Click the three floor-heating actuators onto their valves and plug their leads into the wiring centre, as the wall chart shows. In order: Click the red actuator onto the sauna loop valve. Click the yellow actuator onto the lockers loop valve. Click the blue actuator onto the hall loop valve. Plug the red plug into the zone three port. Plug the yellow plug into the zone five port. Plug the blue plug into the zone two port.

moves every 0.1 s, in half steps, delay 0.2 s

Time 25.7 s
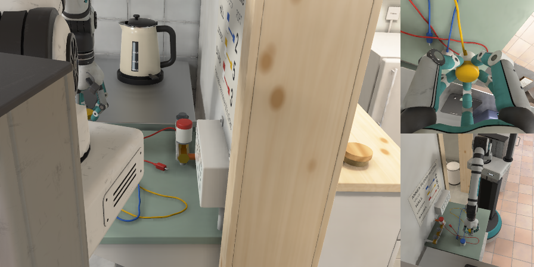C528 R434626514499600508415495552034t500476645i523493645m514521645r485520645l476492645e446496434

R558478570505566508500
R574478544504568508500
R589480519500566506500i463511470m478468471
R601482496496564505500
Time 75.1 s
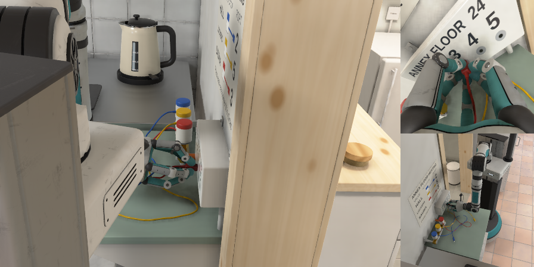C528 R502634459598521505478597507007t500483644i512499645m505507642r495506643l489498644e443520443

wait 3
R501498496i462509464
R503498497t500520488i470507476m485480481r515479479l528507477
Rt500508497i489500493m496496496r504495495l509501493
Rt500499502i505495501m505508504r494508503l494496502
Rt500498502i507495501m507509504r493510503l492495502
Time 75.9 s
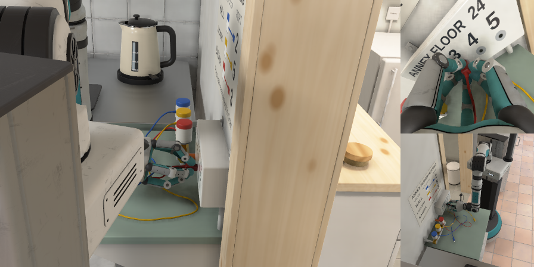C528 R502634458598521505478597507008t500482645i513499645m506507643r495507643l489498645e443520443

R503498499i507494502m506508504r494509504l492495503
Rt500498501m503504502r497505502l495498501
R501498498t500499500i501499500r499501500l498500500
R495498496
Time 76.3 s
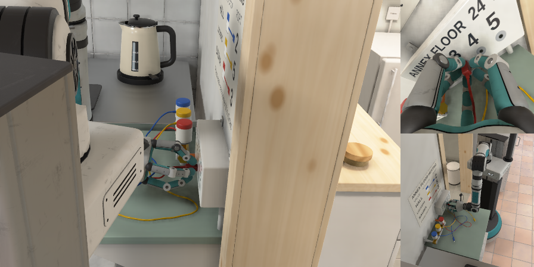C528 R502634459598521505478597507024t500480647i520493647m512516647r488516647l481493647e443520443

R489498496i499501500l501500500
R480496497
R472494496
R461484496r500500501
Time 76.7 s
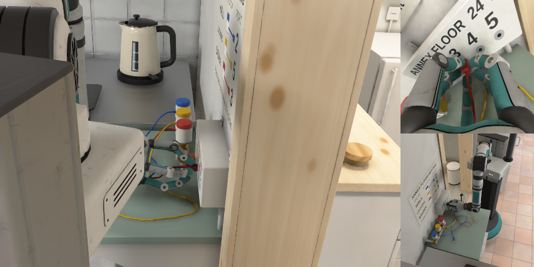C528 R499634458598521505478597507024t500480647i519494647m512516647r488516646l481494647e440519443

R455474496498500499500t500499500i501500500m501501500r499502501l498500500
R454462498495498502500
R458456500488494509500
R460466500472486518500
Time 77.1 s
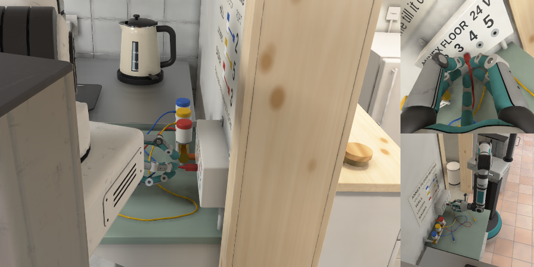C528 R490629458597522506478597505026t500479647i520494647m512517647r487517647l480494647e433514440

R463486497459476526500
R465498498453470530500
R467502499450466531500
R467506497450464531500
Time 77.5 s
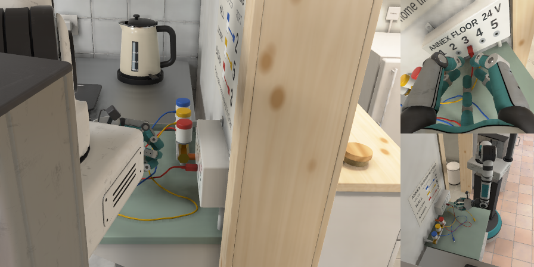C528 R480625458591541513464589474027t500479647i520494647m513517647r487518647l479494647e430500432

R468508495452462532500
R467508497457458531500
R467508497459456532500
R467508497461454531500
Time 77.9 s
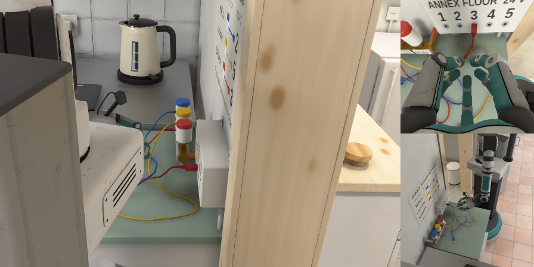C528 R472628458574565518460563433027t500479647i520494647m513517647r487518647l479494647e433488425

R467508499464452529500
R467510497468448531500
R467510497470446530500
R467510497475444529500
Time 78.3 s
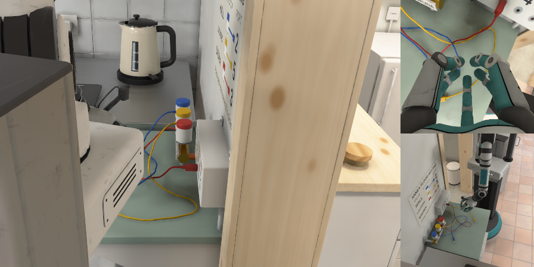C528 R464631458550585520480533408027t500479647i520494647m513517647r487518647l479494647e440480420

R467512497478442530500
R467512499483442530500
R467512497485442529500
R469512497490444528500
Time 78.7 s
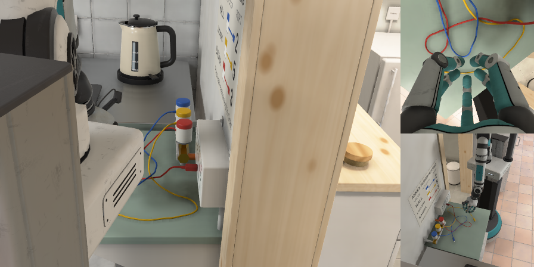C528 R455634458521596520517516403027t500479647i520494647m513517647r487518647l479494647e446476418

R474514497494448528500
R474518495497452525500
R475520497500456523500
R477524500503460522500
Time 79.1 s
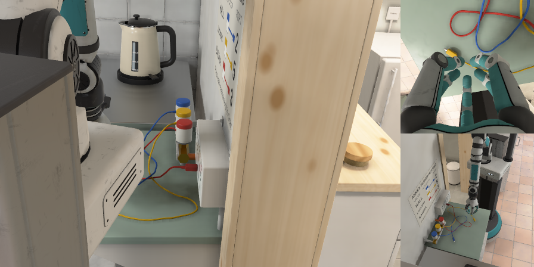C528 R447638457495599516551517416027t500479647i520494647m513517647r487518647l479494647e452478420

R485530499505472517500
R494534498504486508500
R499528497501494503500
R501520496
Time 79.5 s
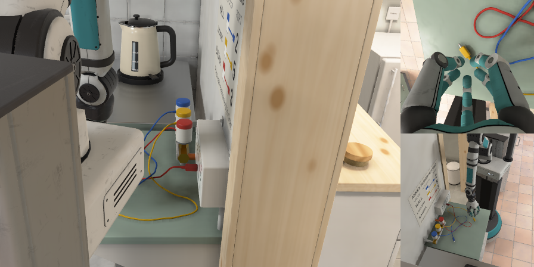C528 R443644457480597516566525429027t500479647i520494647m513517647r487518647l479494647e456484426

hold
R501500498
R501498498
hold
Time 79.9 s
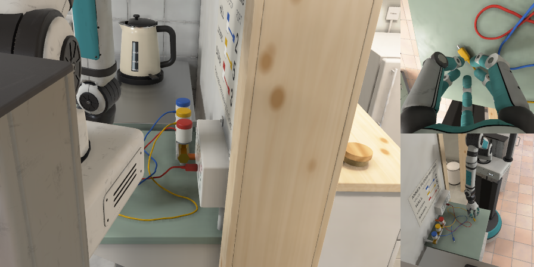C528 R443647457480597515566525429027t500479647i520494647m513517647r487518647l479494647e456487428

R501500498
R496506505
R494514511502498501500
R494514511
R495510507500498500500
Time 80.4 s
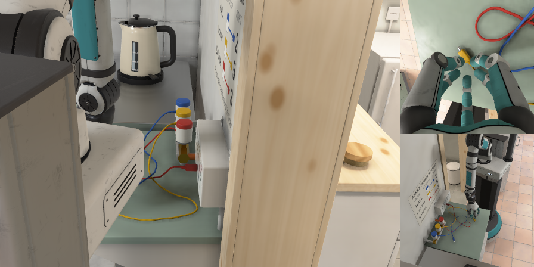C528 R442649459479597516567526430027t500479647i520494647m513517647r487518647l479494647e455488429

R499510502
R501512498
R501512498
R501512498
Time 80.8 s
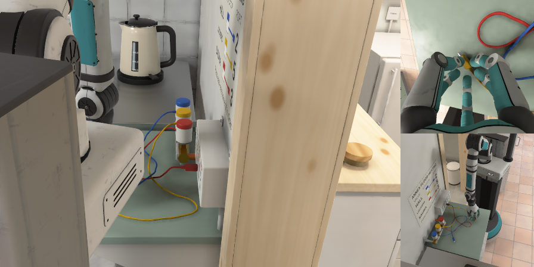C528 R441652460479597515567525430027t500479647i520494647m513517647r487518647l479494647e455491431

R500506500
R497506501
R497506503t500499501
R497506503
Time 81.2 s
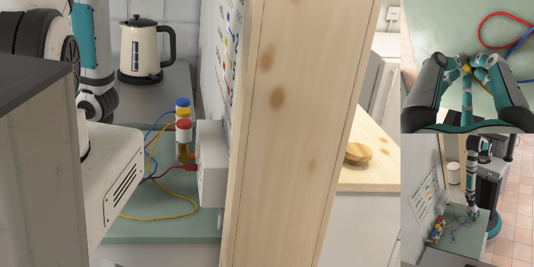C528 R441653461479596516567526431026t500480645i520494647m513517647r487518647l479494647e455492432

R497506503t500498502
R497506501t500499501
R498504499
R499504497i497501500m498498500r502498500l502500500
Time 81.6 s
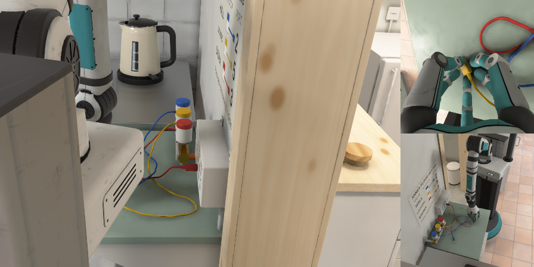C528 R440653462479596516567526431027t500479647i520494647m513517647r487518647l479494647e454493432

R499504497t500499500i495502500m497496500r504495500l505501500
Rt500499500i494502500m497496500
Rt500500501i494502500m497496500r504495500l505502500
Rt500499501i494502500m499500500r500500499l505502500
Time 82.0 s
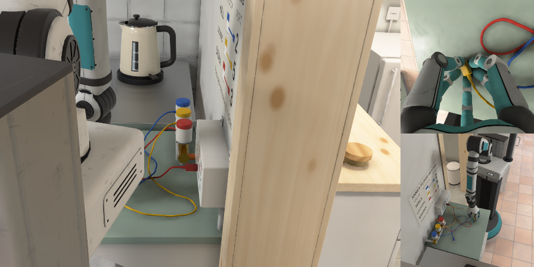C528 R439654462479597516567526430022t500479646i516495647m511514647r489514647l483494647e453493433

Ri494502499r500500499l505502499
Ri498500499l506502499
Rt500508497i488503493m493489494r509488494l511503494
Rt500520489i472508479m483476481r519475480l527508480
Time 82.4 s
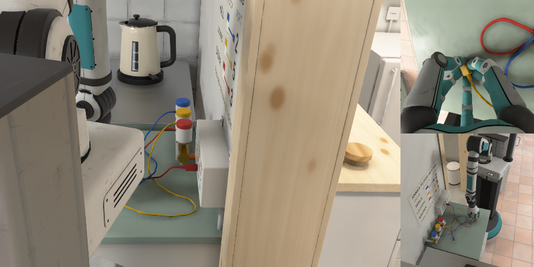C528 R439654462479597516567526430022t500479647i513496648m510514647r489515647l486496647e453493433

Rt500529480i460512463m476466465r525466465l538511464
R502500494t500531478i459512460m477468464r522467464l539512462
R503492492m479470467r519470468l538511463
R502480494t500528479l538510463
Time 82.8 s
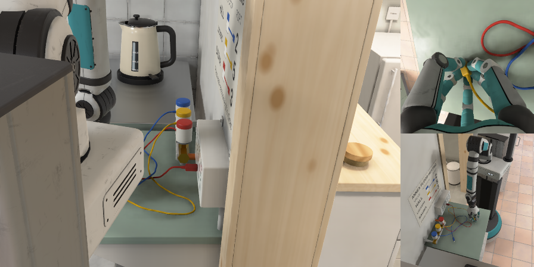C528 R439653462479596516567526431010t500482645i511497646m506509644r495509644l488497645e453493432

R501464496t500527480i460511461m480472469r518472470l539505463
R501454496
R501456496
R501466496i460511460m481473470r518473472l540504463
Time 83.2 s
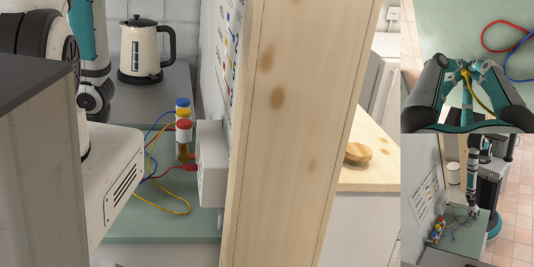C528 R439646462479597516567526430008t500483644i511498646m506507643r495508643l488499645e453487428

R501482498
R501494498
Ri459511460m481473471r517473473l540503463
hold
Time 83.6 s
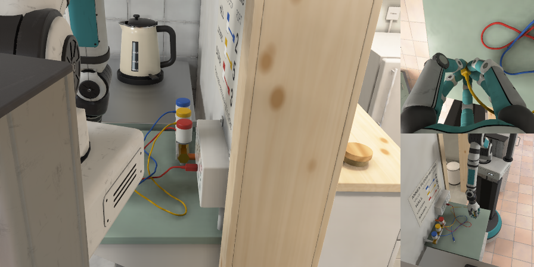C528 R439642462479597515567525430008t500483644i511498646m506507643r495508643l488499645e453483425

R504494495500502500500
R512478491502512494500t500528479i459511459m481473472l540502463
R521464489502524488500
R527458484502534484500r516474474l541501462
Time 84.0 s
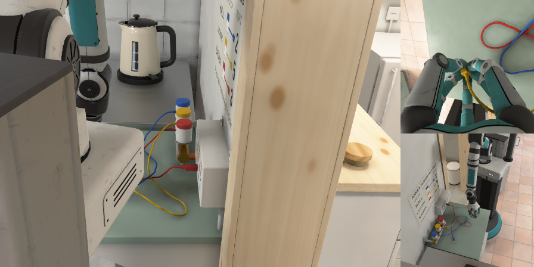C528 R440640462482597517565525428007t500483644i511497646m506507643r495507643l488498645e453481423

R533462480500542481500
R535474479501548479500
R537486479502550477500t500527480i460512461m479472467r520472467l538510464
R538494478504552476500
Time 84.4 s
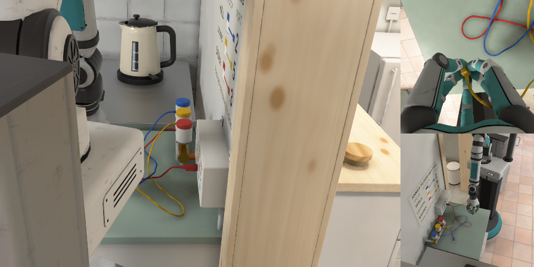C528 R448632458501598520543518411007t500483644i511497646m506507643r495507643l488498645e450474415

R541498474508556473500
R544500473511560470500
R544502473513560469500
R543502475517558466500
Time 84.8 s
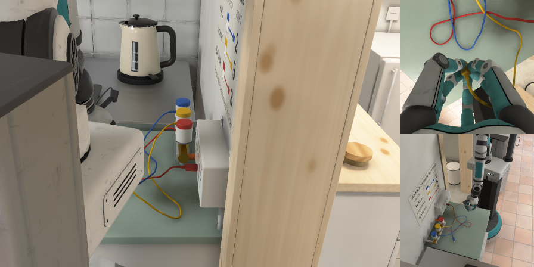C528 R457632454528594519506519402007t500483644i511498646m506507643r495507643l488500645e445474415

R543504475521556465500
R544504473526552465500
R546504474529550462500
R543504475531546460500
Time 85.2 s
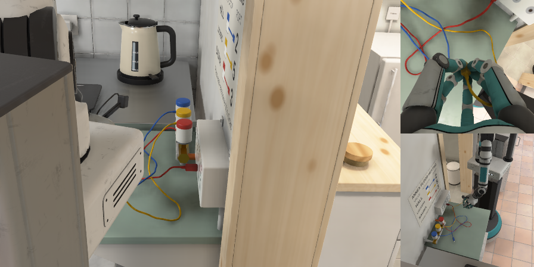C528 R468632449558580515472537411007t500483644i511498646m506507643r495507643l488500645e437481421

R543504475534544459500
R543504475536540460500
R543506475538536459500
R542506477540532461500
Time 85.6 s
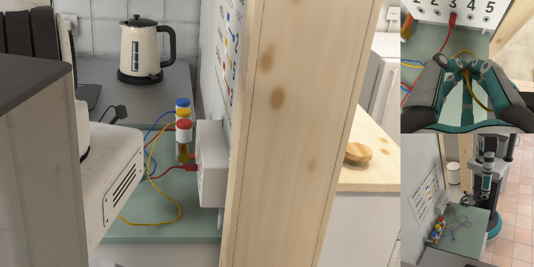C528 R478632444582556509461567437007t500483644i511498646m506507643r495507643l488500645e429496429

R542504479538528465500
R542504483533522467500
R542506485529518472500
R540506489522512480500
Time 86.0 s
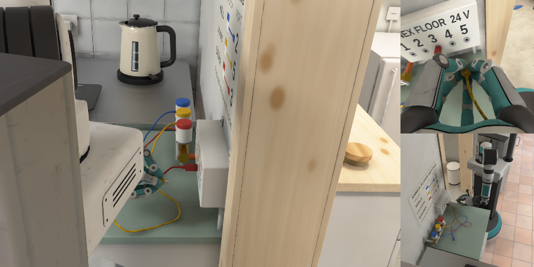C528 R487633439595530502472590467007t500483644i511498646m506507643r495507643l488500645e428512437

R543506494513506488500
R537506497506502494500
R528506499
R516502497500500500500
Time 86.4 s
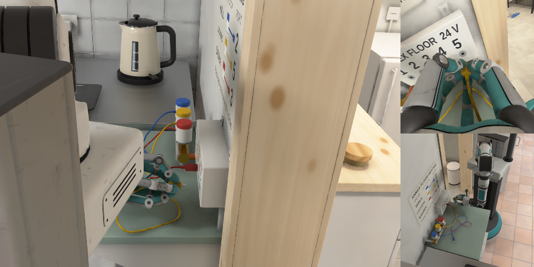C528 R496634438598520499481596480007t500483644i511498646m506507643r495507643l488500645e434520442

hold
hold
R503498497
R511500500504500499500
R519500500506502500500
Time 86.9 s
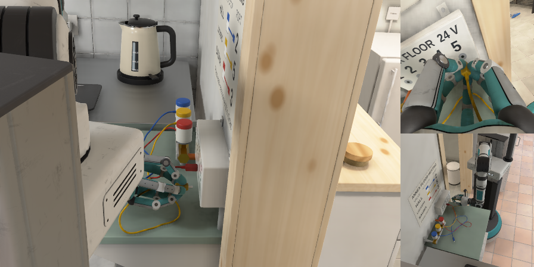C528 R498634438598519499481596479007t500483644i511498646m506507643r495507643l488500645e436520442

R520500499
R515498499502500501500
R513498498
R515498499
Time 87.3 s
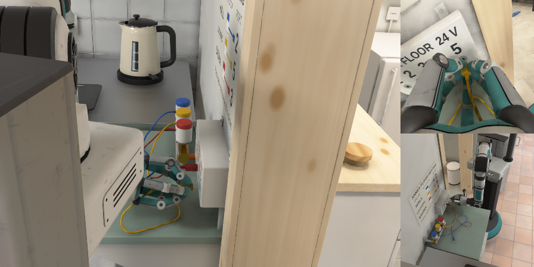C528 R501635439598520498480596482007t500483644i511498646m506507643r495507643l488500645e439520443

R520498499
R524498498
R524500498
R520500499r519472469l538507465
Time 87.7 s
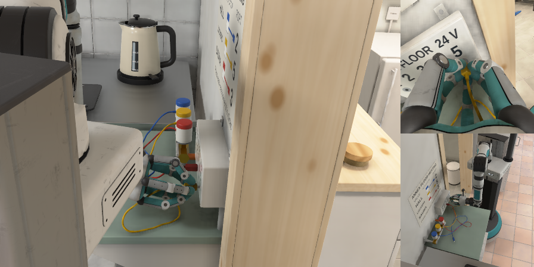C528 R503634439598520498480596483007t500483644i511499646m506507643r496508643l488500645e442520443

R511500498
R505500498
R503500499
R499500497
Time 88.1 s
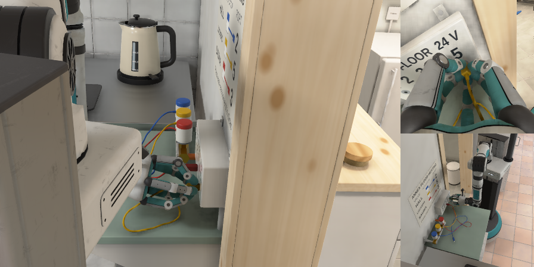C528 R504634439598520498480597483007t500483644i511499646m506507643r496507643l488500644e442520443

hold
hold
hold
Rt500521486i467509473m483478477r516477478l531507475
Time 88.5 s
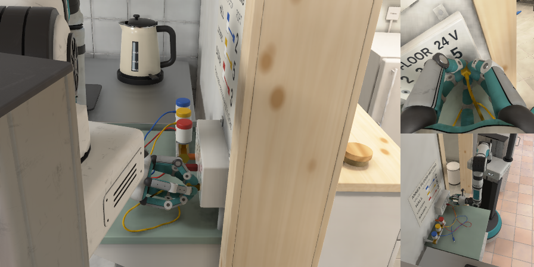C528 R504634439598520498481597483007t500483644i511498646m506507643r496507643l488500645e442520443

Rt500508496i487504493m494492494r506491494l512503493
Rt500499500i500501500m499500500r501500500l501500500
R503498497i500500499m500501500r500500499l500500499
Rt500500499i500500499r500500499l500500499
Rt500500499i500500499m500500499r500500499l500500499
Rt500498499i502499499m501501499r499501499l498499499
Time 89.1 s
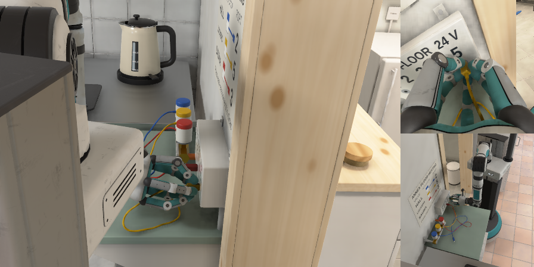C528 R504634439598520498480596483012t500480645i513498647m508509644r494509644l486499645e442520443

Rt500496499i504499499m501502499r499502499l497498499
Rt500497500i503499500l497498500
Rt500499500
Rt500499502i504498501m504506502r496506502l495497502
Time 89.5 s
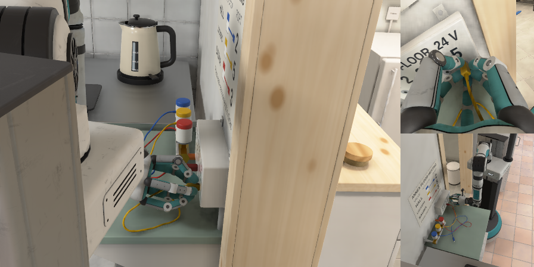C528 R504634439598520498480597483017t500477644i517497646m509511643r493511643l483497644e442520443

Ri506497501m504507503r494507503l495496502
Ri505497500m504507502
Rm503504502r496504502
hold
R501500498i501499500m501501501l499499500
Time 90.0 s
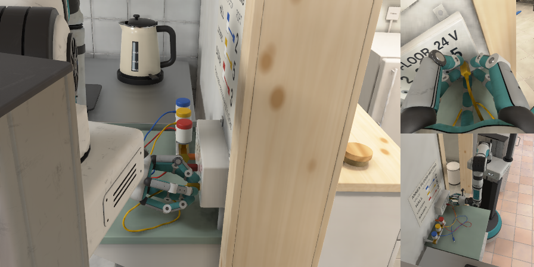C528 R504634439598520498480597483029t500476646i522494646m513517646r488517645l479494646e442520443

R494498498
R486498497m500501500
R474496497
R464492500
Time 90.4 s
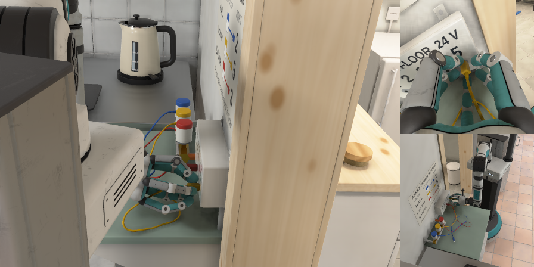C528 R502634439598520498480597483031t500476646i523493646m514519647r486519646l478493646e440520443

R458480504
R457470508502502501500
R460464517509506503500
R467466526519512505500
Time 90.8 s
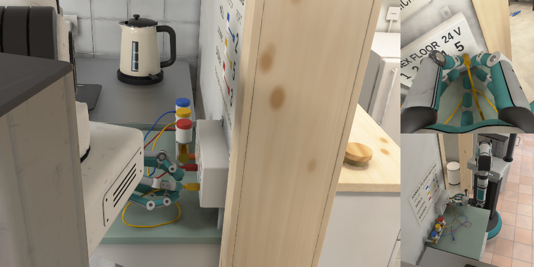C528 R493631440598520498480597483032t500476646i523493646m514519647r486519646l477493646e432516440

R478476532533522510500
R483488534544530514500
R486496538550536516500
R486498538551538517500
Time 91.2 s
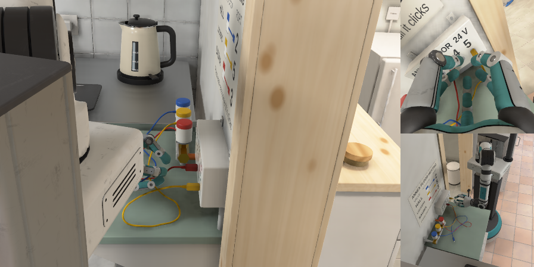C528 R487626447595528489473596510032t500476646i523493646m514520647r486519646l477493646e432508437

R486500539552540515500
R488500540552542515500
R488502538550544514500
R488502538550546514500t500501500i499500500m499498500r500499500l501500500
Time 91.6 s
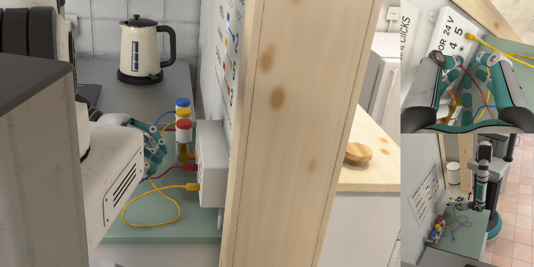C528 R483627455585546476472580554032t500476646i523493646m514520647r486519646l477493646e438502436

R488502540548546513500i497501499m498497499r501498499l503501499
R489502541546546513500t500509496i487504494m491488493r508489494l513504494
R488504538545548510500t500502500i499500500m499499500r501499500l501500500
R488504538545550510500t500505498i493502497m496494497r504495497l507502497
